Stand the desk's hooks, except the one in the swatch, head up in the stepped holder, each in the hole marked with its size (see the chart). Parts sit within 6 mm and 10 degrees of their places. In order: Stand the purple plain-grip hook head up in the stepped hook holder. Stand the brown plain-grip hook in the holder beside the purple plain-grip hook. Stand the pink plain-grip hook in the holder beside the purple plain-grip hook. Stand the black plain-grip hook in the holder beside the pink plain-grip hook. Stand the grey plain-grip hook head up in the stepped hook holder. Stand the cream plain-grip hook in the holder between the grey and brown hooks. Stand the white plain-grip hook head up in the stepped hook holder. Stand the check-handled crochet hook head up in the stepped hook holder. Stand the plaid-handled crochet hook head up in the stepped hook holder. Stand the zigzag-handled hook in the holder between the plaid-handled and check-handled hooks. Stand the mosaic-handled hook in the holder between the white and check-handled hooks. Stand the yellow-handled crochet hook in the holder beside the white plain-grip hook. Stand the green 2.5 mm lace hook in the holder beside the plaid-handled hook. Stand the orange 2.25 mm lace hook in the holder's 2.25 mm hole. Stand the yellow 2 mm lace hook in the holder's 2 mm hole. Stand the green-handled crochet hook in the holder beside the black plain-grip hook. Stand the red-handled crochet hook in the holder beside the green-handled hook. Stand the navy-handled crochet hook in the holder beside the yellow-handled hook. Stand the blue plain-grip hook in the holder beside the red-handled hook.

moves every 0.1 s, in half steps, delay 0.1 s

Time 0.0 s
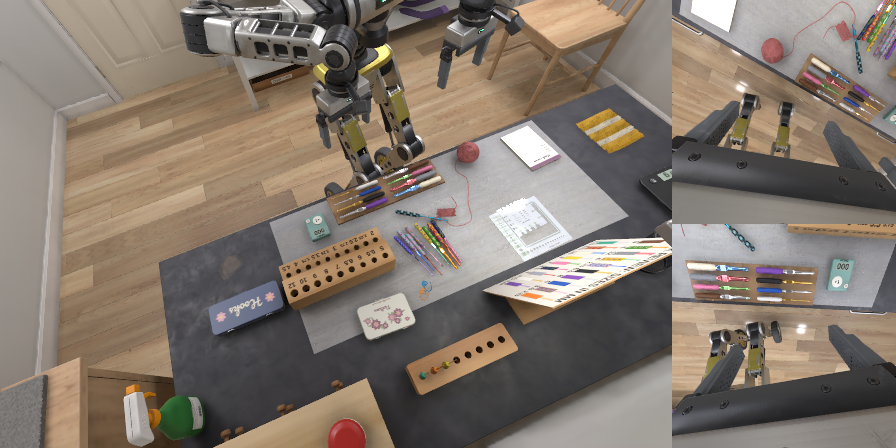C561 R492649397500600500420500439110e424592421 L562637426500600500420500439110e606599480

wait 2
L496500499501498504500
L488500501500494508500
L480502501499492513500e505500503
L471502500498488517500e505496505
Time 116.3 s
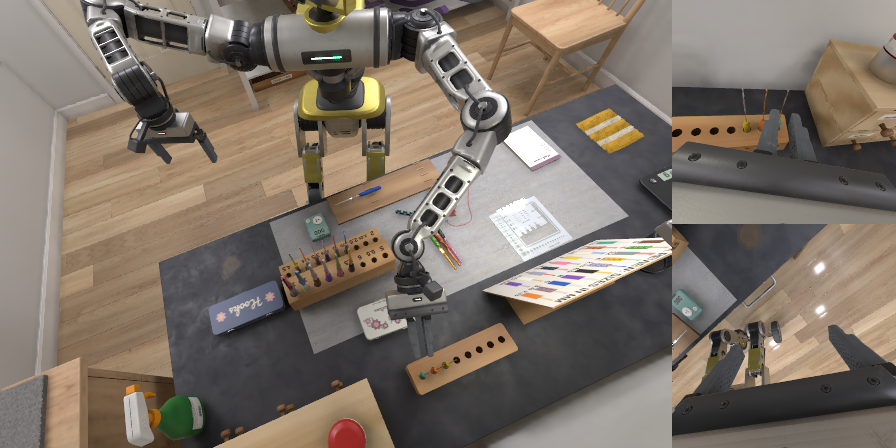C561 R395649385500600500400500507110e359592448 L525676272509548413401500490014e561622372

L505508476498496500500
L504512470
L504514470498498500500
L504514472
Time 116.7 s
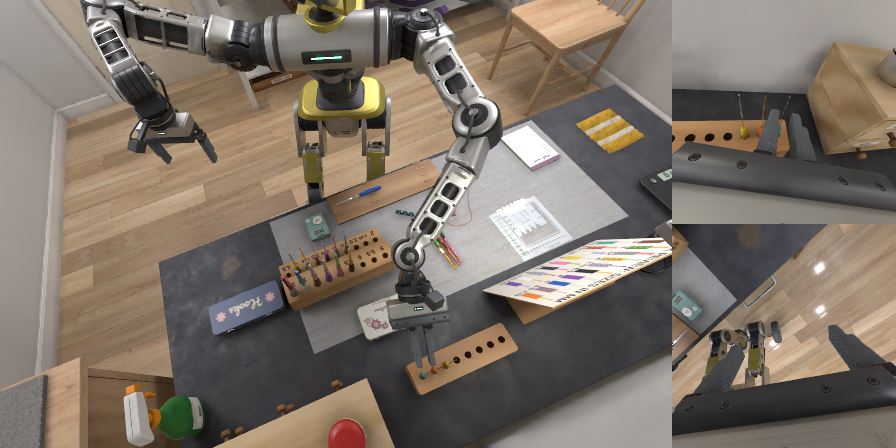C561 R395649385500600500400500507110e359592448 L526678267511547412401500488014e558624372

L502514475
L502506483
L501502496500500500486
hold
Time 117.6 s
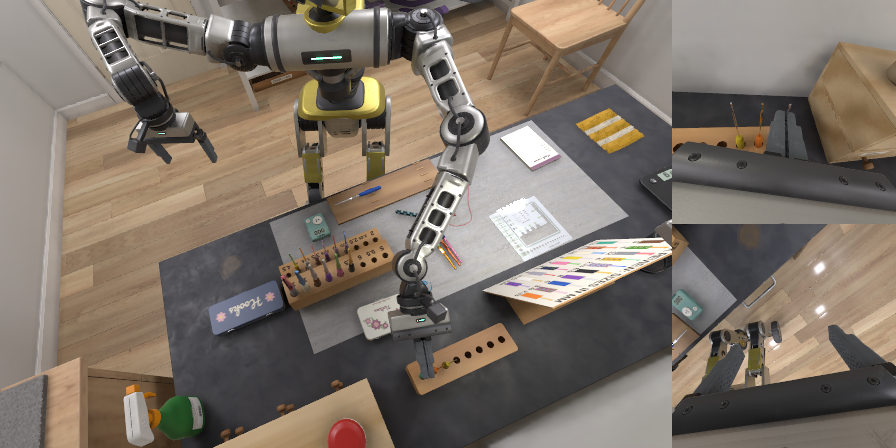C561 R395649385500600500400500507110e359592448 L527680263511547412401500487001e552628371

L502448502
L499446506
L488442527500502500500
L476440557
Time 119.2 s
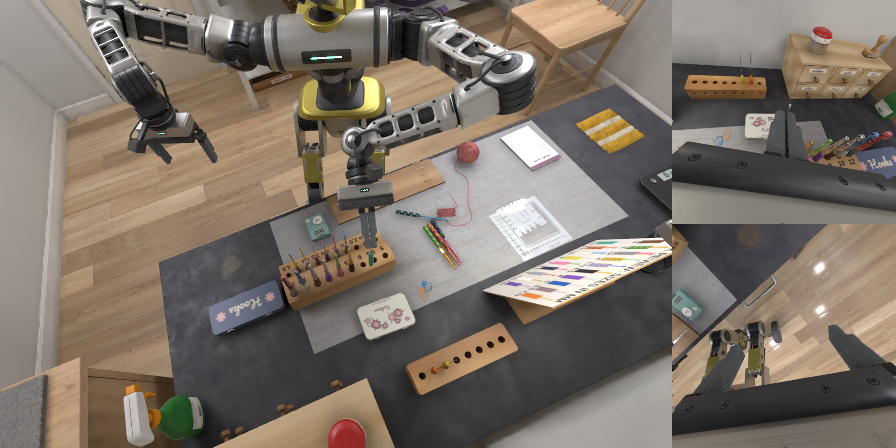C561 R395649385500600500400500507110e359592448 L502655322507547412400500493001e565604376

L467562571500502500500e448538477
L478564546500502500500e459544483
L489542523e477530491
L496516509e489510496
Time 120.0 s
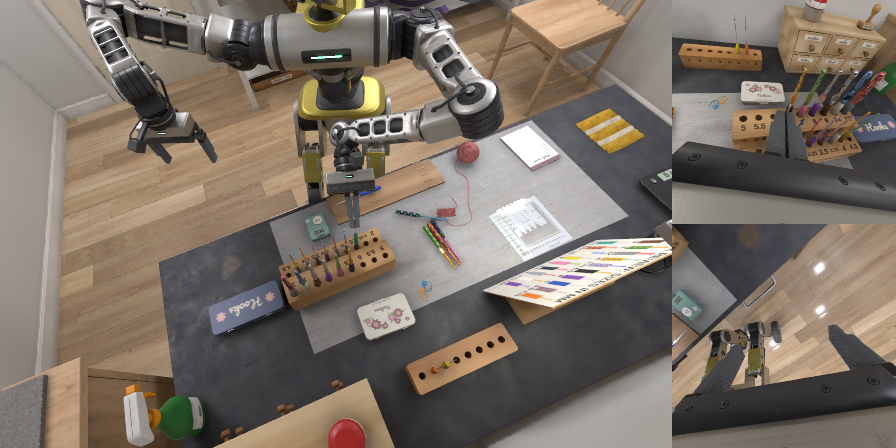C561 R395649385500600500400500507110e359592448 L494669342504547412400500495001e554613371

hold
L502500498
hold
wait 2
L500512500
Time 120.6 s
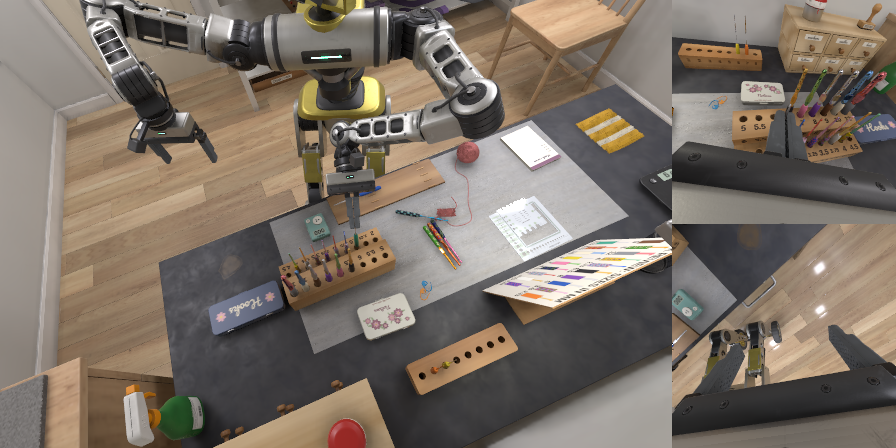C561 R395649385500600500400500507110e359592448 L494669342504547412400500495001e554613371

L498526500498502500500
L498534500
L498534500
L498534502
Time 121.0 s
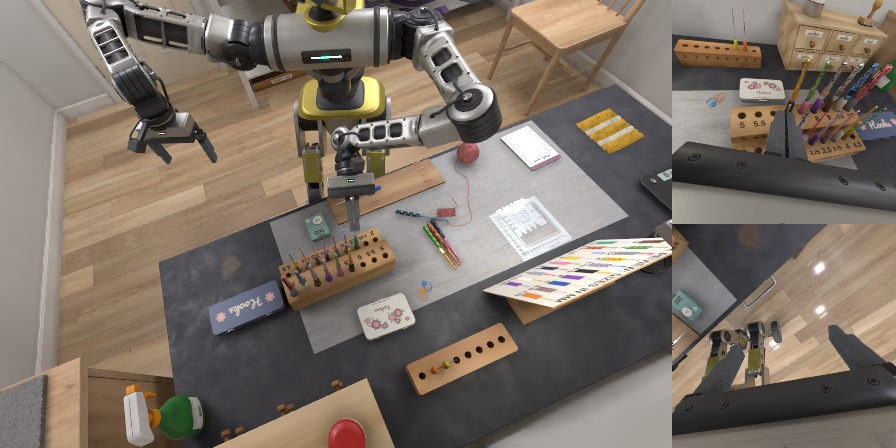C561 R395649385500600500400500507110e359592448 L494673342504546411400500496001e553616371

L498532502e489518496
L500520500e494506499
L500508500
L500502500502500500500
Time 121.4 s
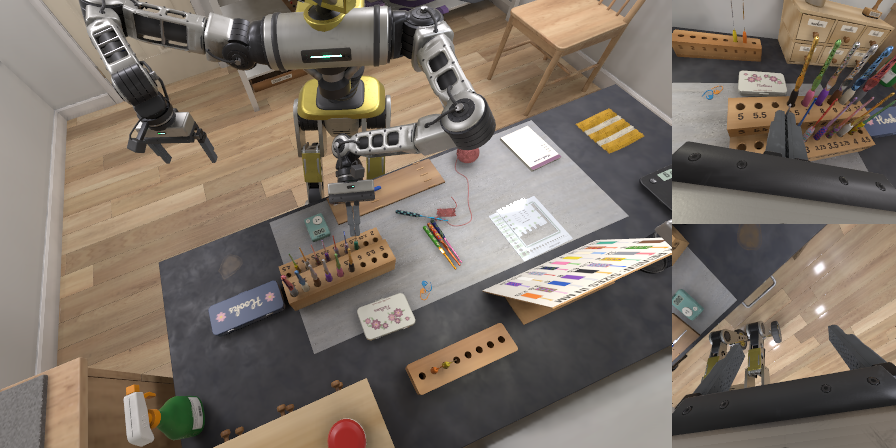C561 R395649385500600500400500507110e359592447 L494679342504546411400500496001e552620370

hold
hold
L500502502500500500510
L500502502500500500508
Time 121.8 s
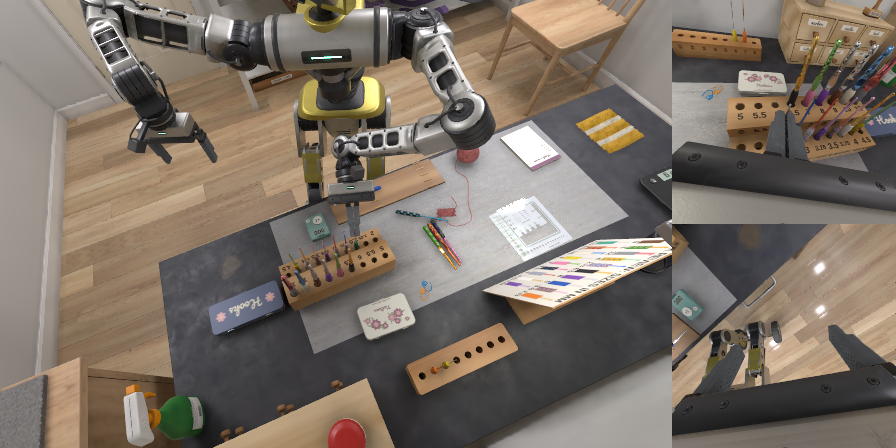C561 R395649385500600500400500507110e359592448 L494679342504546411400500496001e552620370

hold
hold
L500498502
L499492515
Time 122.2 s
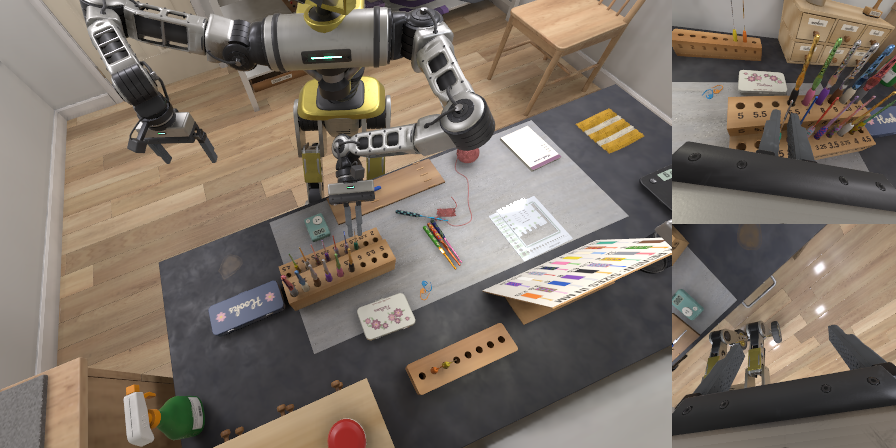C561 R395649385500600500400500507110e359592448 L494680342504546411400500496011e551620370

L500480527
L509450523502496500500
L521424503502494500506e525448509
L540424468500492500500
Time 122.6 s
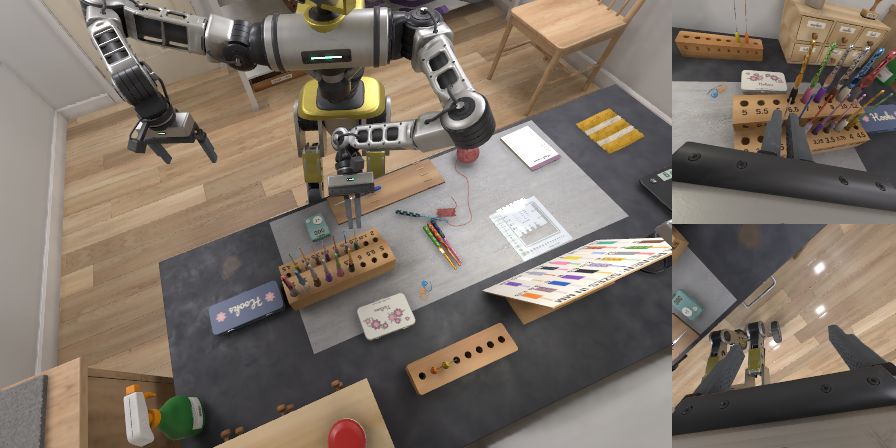C561 R395649385500600500400500507110e359592448 L494675346504546412400500495008e552618370

L553438437500490500500
L560462412500490500500
L560482402500490500500e557484524
L559498398500492500500e546492520
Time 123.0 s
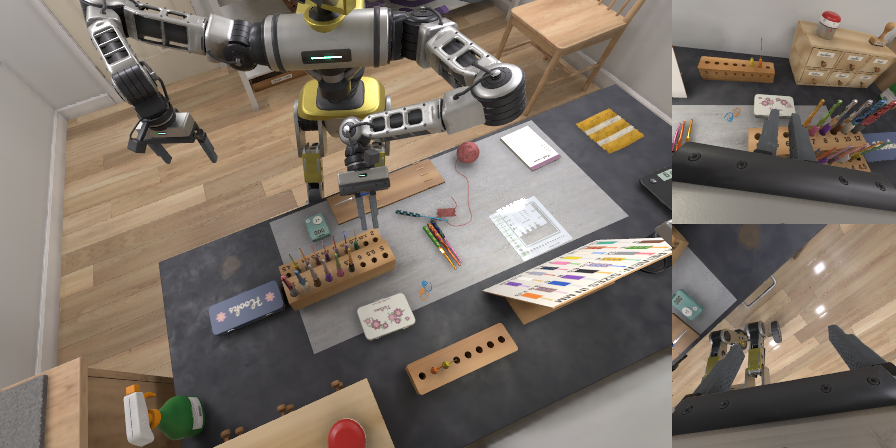C561 R395649385500600500400500507110e359592448 L504661335510547412401500488014e565608375

L555506397500494500500e530502514
L552514396500494500500e520510508
L550520396500494500500e506516501
L548526397500494500500e499520496
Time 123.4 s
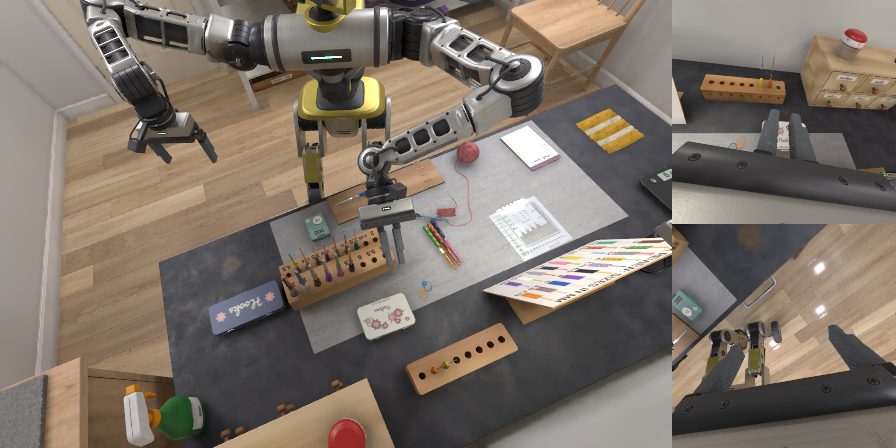C561 R395649385500600500400500507110e359592448 L516662313515547413401500483014e572608378

L544530398500494500500e485524489
L540536397500494500500e474532483
L535540400502494500500e463536480
L529542411e459536481
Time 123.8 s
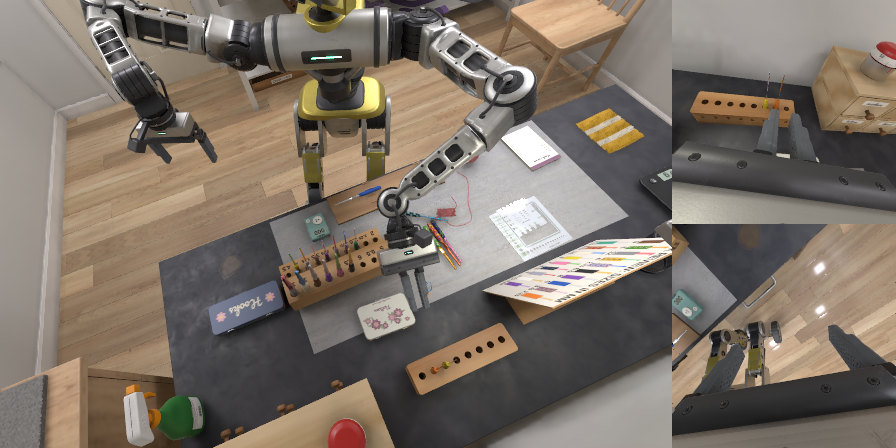C561 R395649385500600500400500507110e359592448 L525667293519547414402500479014e569613376

L520538426500498500500e457534483
L511524457
hold
hold
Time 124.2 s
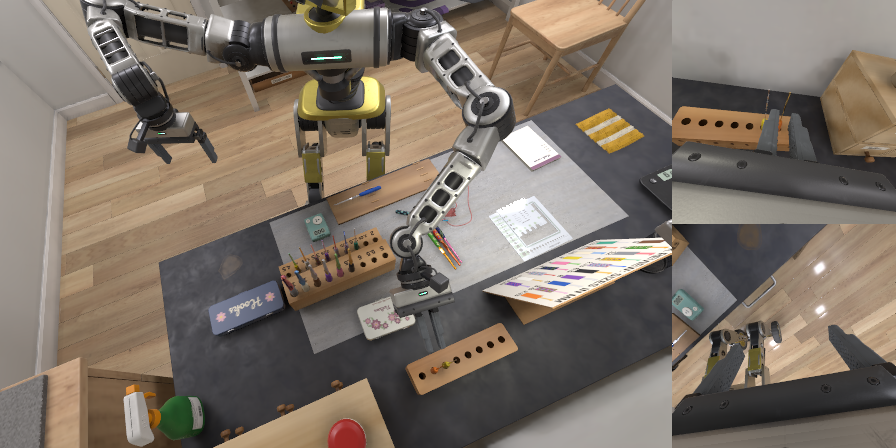C561 R395649385500600500400500507110e359592448 L531675275522548415403500476014e562620373

L498502500
hold
L500504498
L502510483500502500500
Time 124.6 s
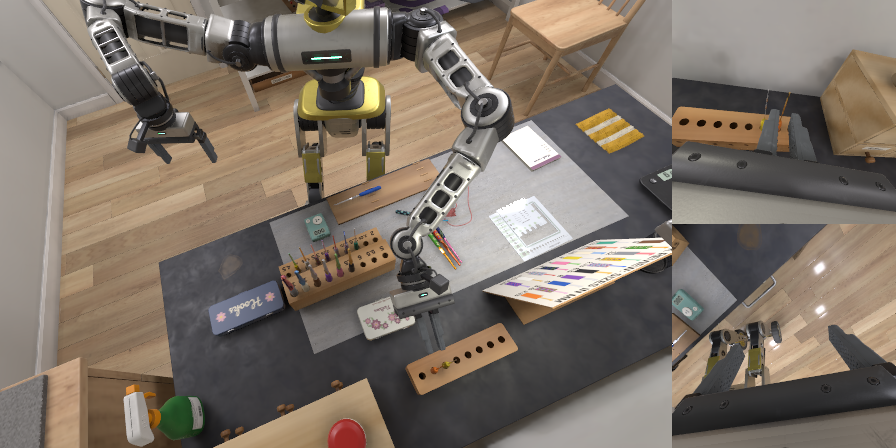C561 R395649385500600500400500507110e359592448 L531675275521548415403500476014e561620372

L507518466500506502500
L509524457
L509522459
L505514476
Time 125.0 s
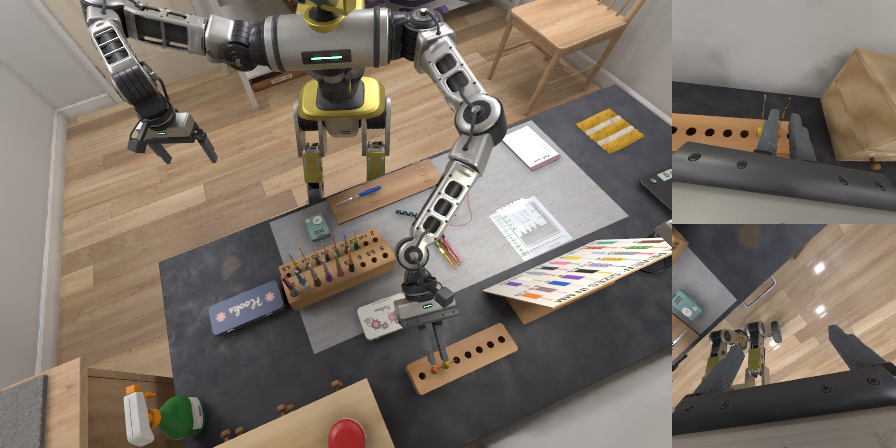C561 R395649385500600500400500507110e359592448 L532678269519548414402500478014e558624372

L502504491500500500486
hold
hold
hold
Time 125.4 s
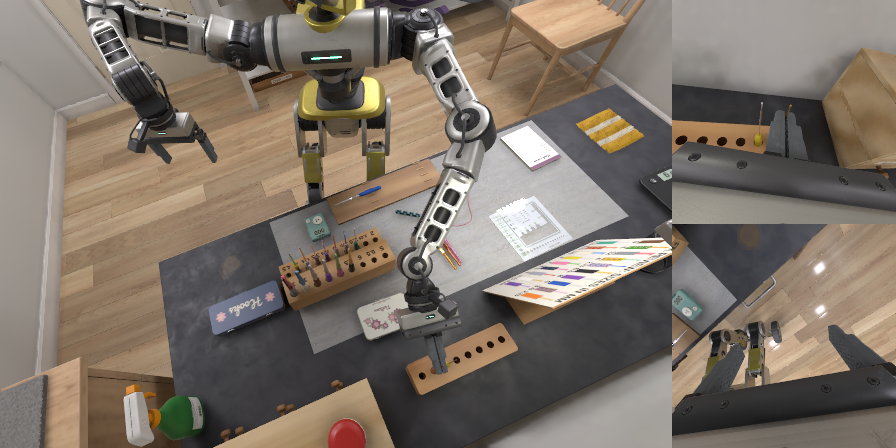C561 R395649385500600500400500507110e359592448 L533680265519548414402499478001e555626371

L500496502
L500480502
L500460500
L500448500e510462500
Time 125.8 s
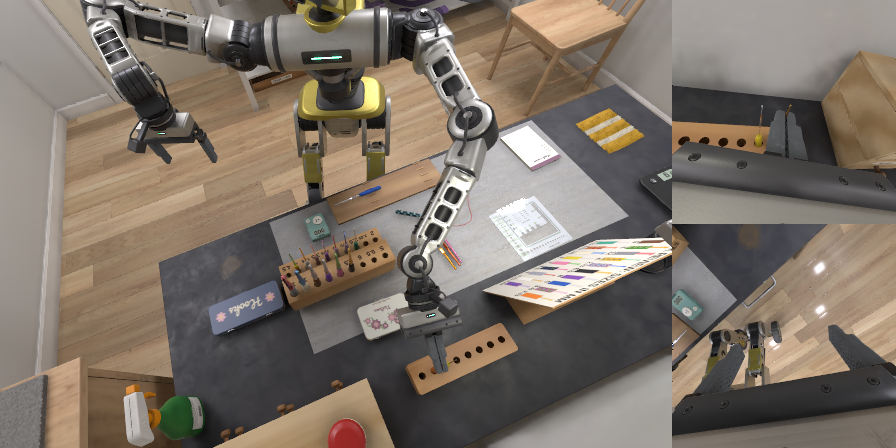C561 R395649385500600500400500507110e359592448 L533677266519548414402500478001e556625371

L499446504
L488442529502502500500
L474442557
L465446582500502500500
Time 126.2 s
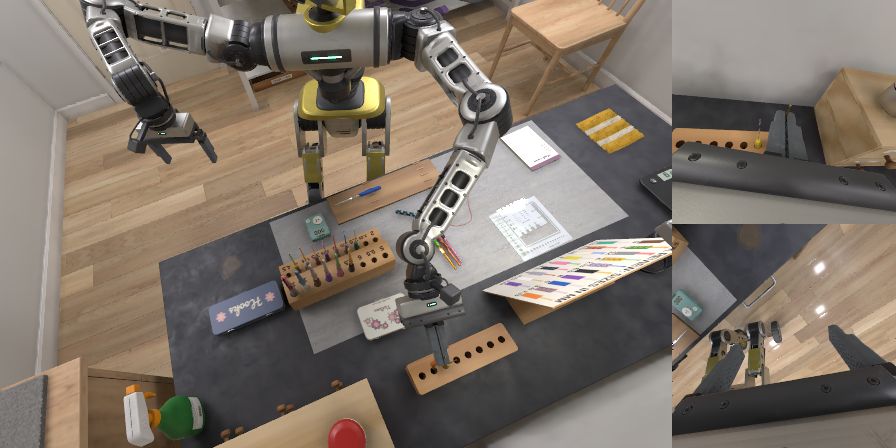C561 R395649385500600500400500507110e359592448 L531666270518549414402500479001e560617372

L458458596e542458521
L456470604500502500500e531458520
L457476606
L457482608
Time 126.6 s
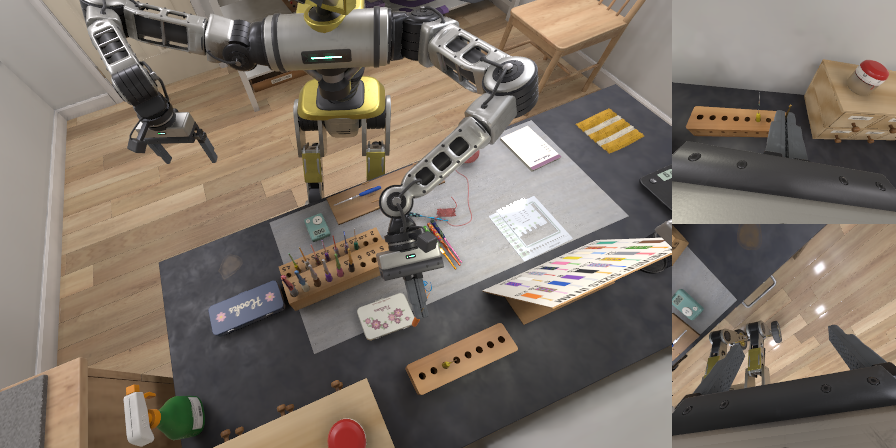C561 R395649385500600500400500507110e359592448 L524658287517548414402500481001e568607376

L455486609500502500500e506482507
L453494609e497480503
L453500609e485488495
L453508609500500500500e475496489
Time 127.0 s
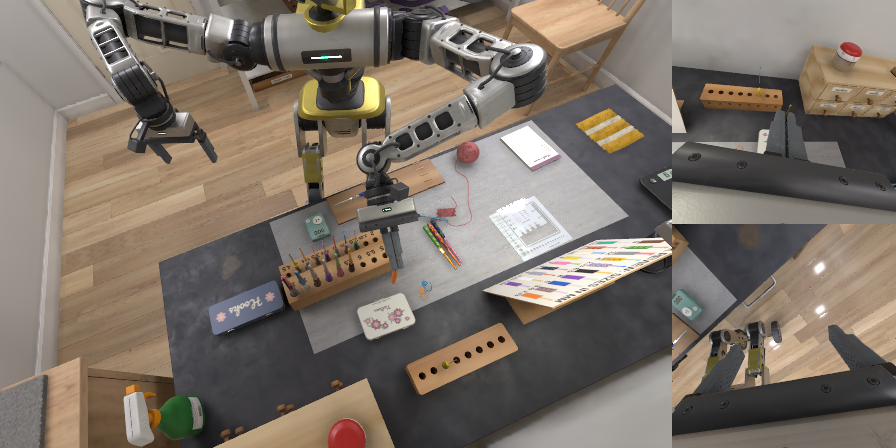C561 R395649385500600500400500507110e359592448 L513655313516548414402500482001e571603378

L455516607500502500500e462504484
L456532602e452512478
L458546596500502500500e443526474
L467560573e447540475
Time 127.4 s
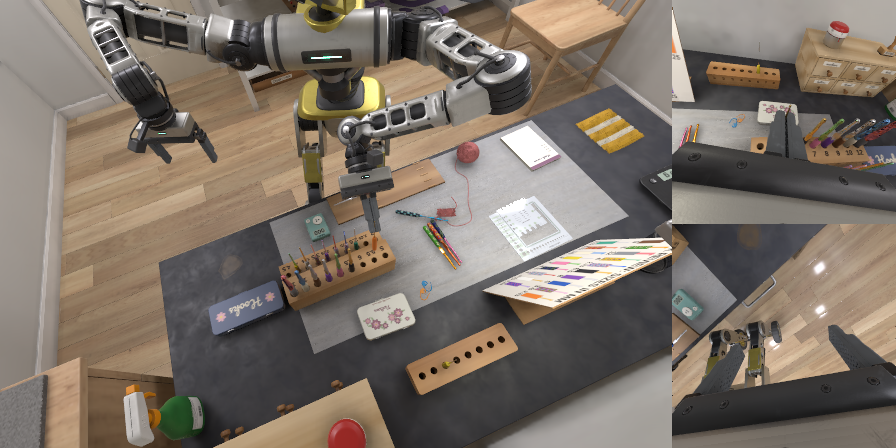C561 R395649385500600500400500507110e359592448 L505658333515548414401500483001e564603375

L478564548e454544480
L489544523
hold
hold
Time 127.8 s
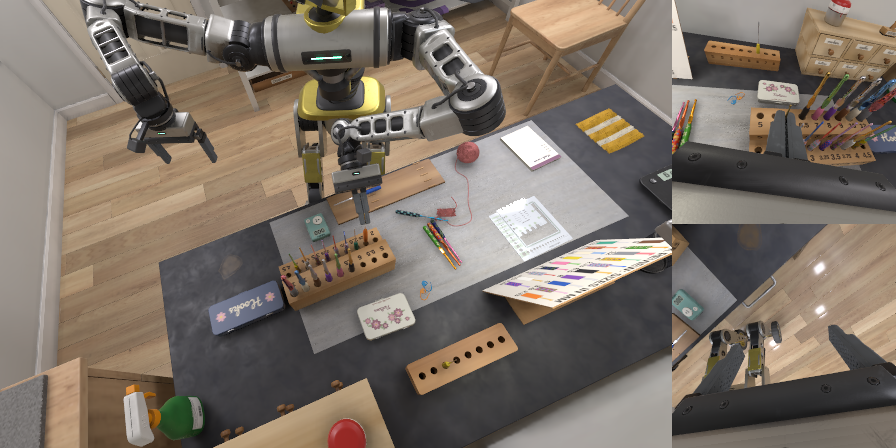C561 R395648385500600500400500507110e360592448 L500669344514548413401500484001e554611371

hold
L500512500502502500500
L500526500
L502534500
L500534500
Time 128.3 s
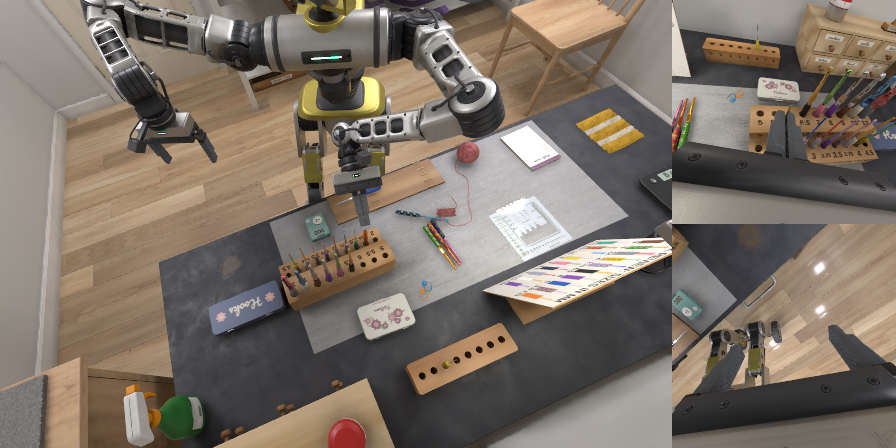C561 R395649385500600500400500507110e359592448 L500672344514549414401500484001e554613371

L500534500
L500530500e493516497
L500520500e493504497
Le498498498
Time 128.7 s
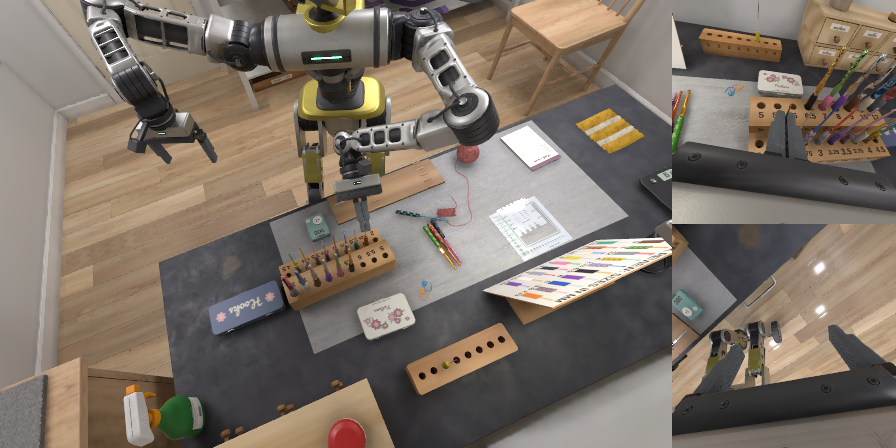C561 R395649385500600500400500507110e359592448 L500679344514549414401500484001e552617370

hold
hold
L500500500500500502510
L500500502500500502508
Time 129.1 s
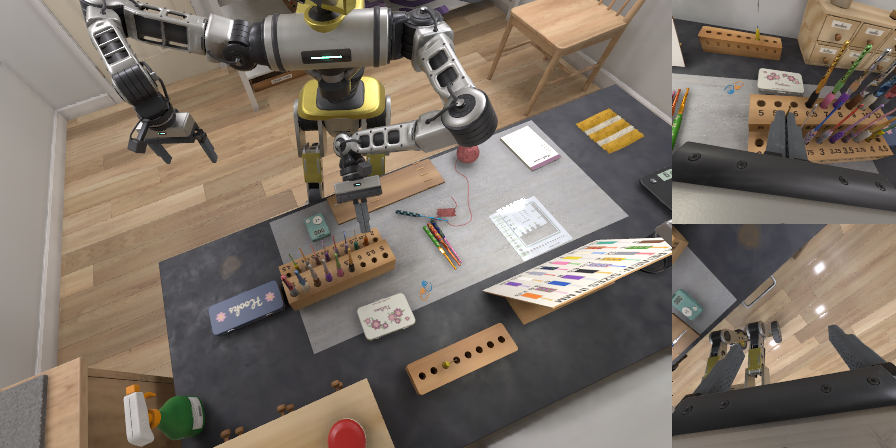C561 R395649385500600500400500507110e359592448 L500680344514549414401500484001e552617370

hold
hold
L498498502
L497490515
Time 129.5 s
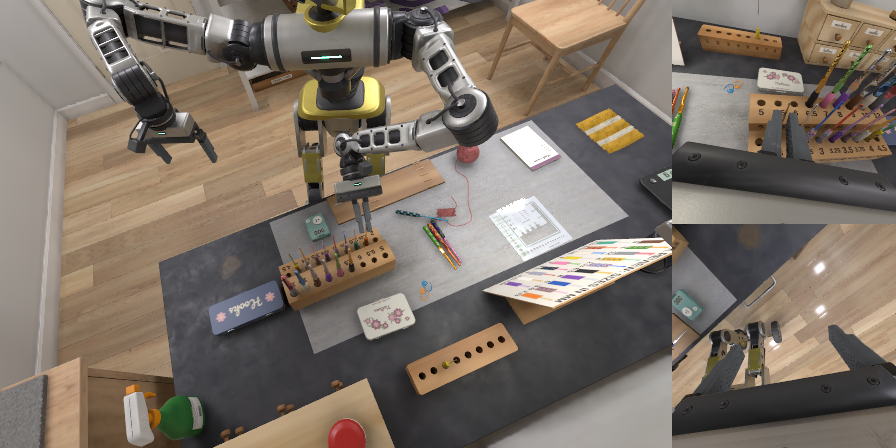C561 R395649385500600500400500507110e359592448 L500680344513549414401499485007e552617370

L496478526
L505448521
L516422507500498498506e531450509
L535420472500496500500e554438521
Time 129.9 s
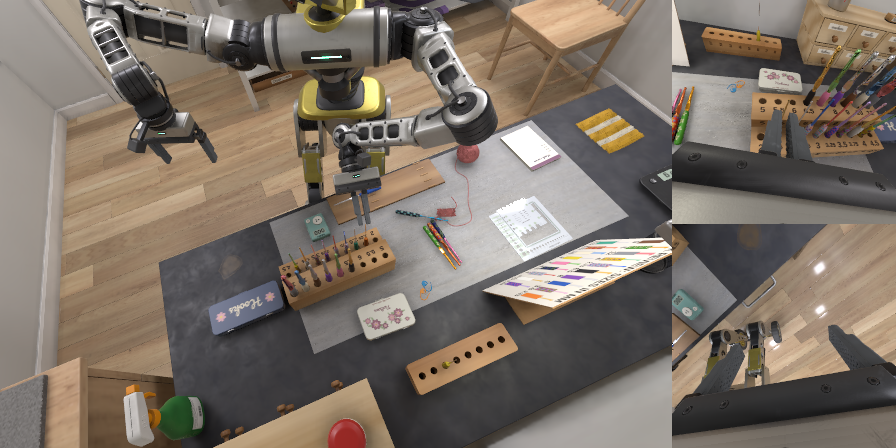C561 R395649385500600500400500507110e359592448 L500674348513549414401499485007e553615370

L551434437500496500500
L560458412500496500500
L562482404
L561498398500498500500e556496528
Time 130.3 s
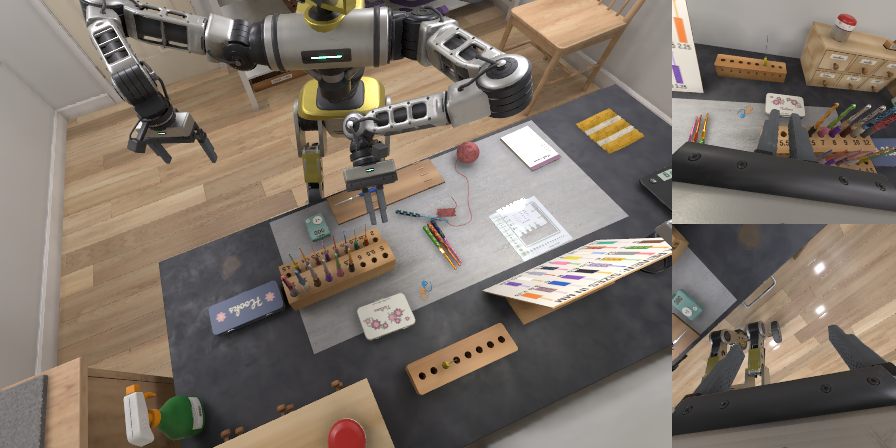C561 R395649385500600500400500507110e359592448 L508661340515549414402500482013e567605376

L558506396500498500500e540498522
L555512397500498500500e525508513
L552520396500498500500e515516505
L550528396500498500500e501522496
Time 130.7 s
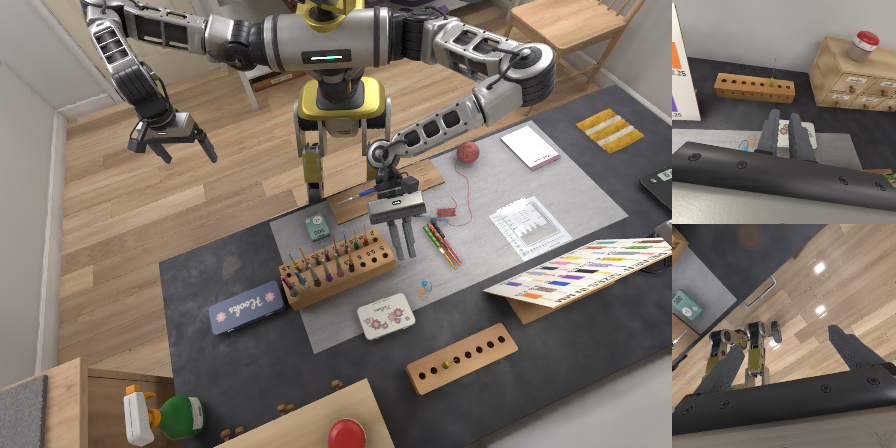C561 R395649385500600500400500507110e359592448 L522661315517549415402500480013e576605381

L548532397500498500500e491526490
L542538398500498500500e480528484
L539542399500498500500e468532478
L528542407
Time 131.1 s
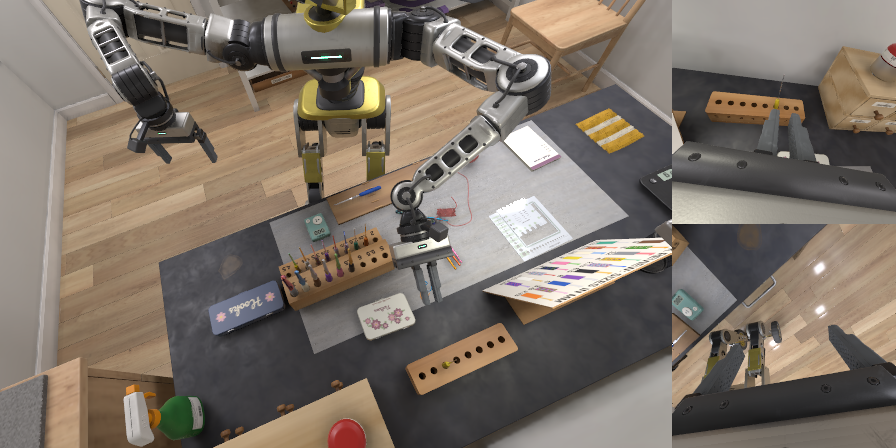C561 R395649385500600500400500507110e359592448 L532666296519549415402500479013e575610379

L522540423
L511526457
L501510485
L494502499500500500500
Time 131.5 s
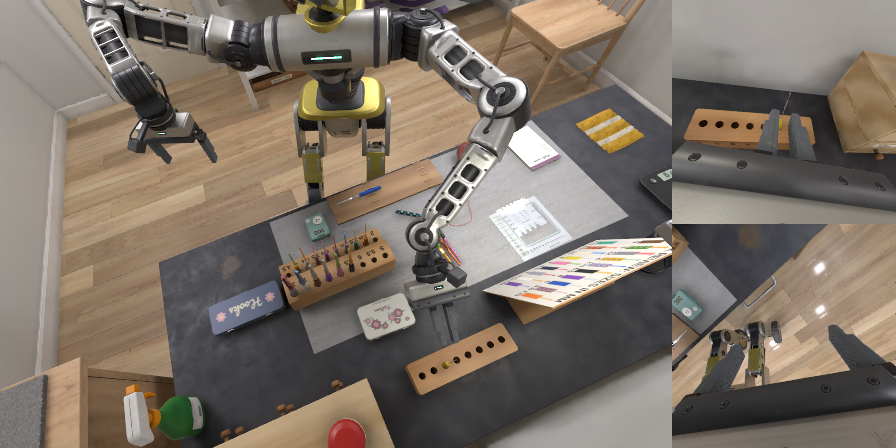C561 R395649385500600500400500507110e359592448 L538675277519549415403500478013e569617375

L496502501
L500504498500498500500
L502508489500492500500
L501514479502488502500
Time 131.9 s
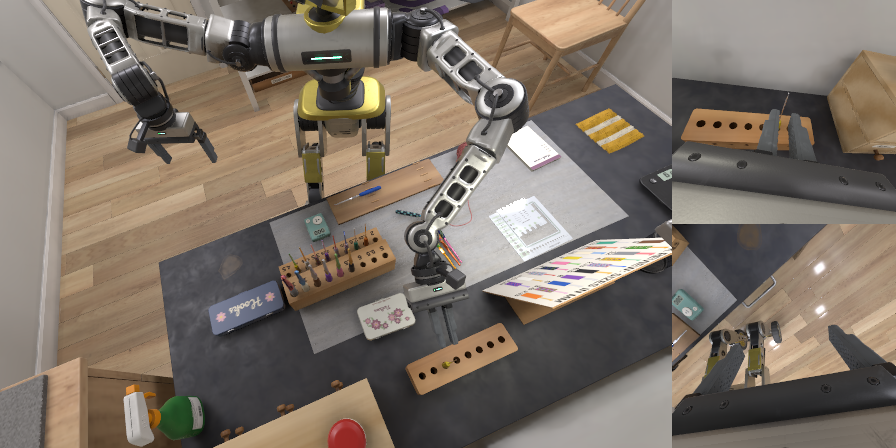C561 R395649385500600500400500507110e359592448 L538675277520549415403500477013e568617375

L502518473502488502500
L506518472500490500500
L508516472500492500500
L506516474
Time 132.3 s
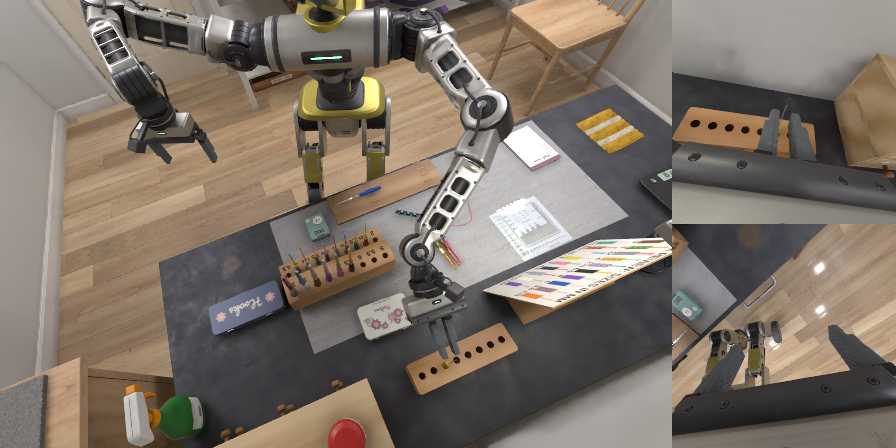C561 R395649385500600500400500507110e359592448 L539678272526550418405500469013e561621372

L505510485500500500500
L501504496500502500486
hold
hold
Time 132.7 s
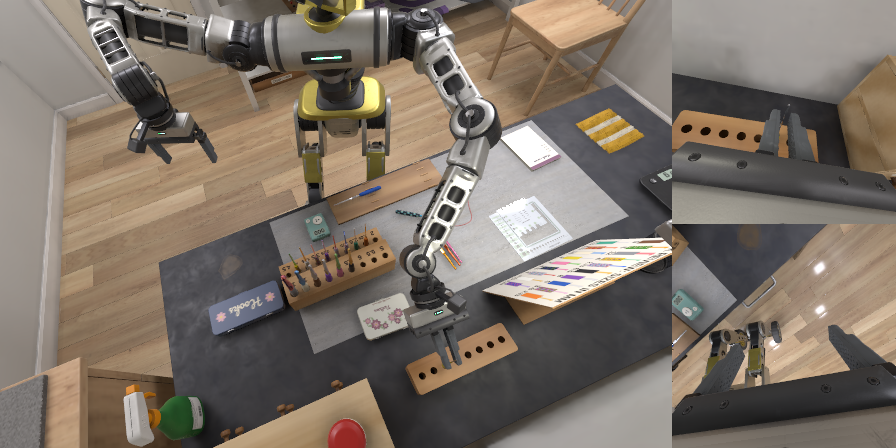C561 R395649385500600500400500507110e359592448 L539680268527551418405500468012e557624371

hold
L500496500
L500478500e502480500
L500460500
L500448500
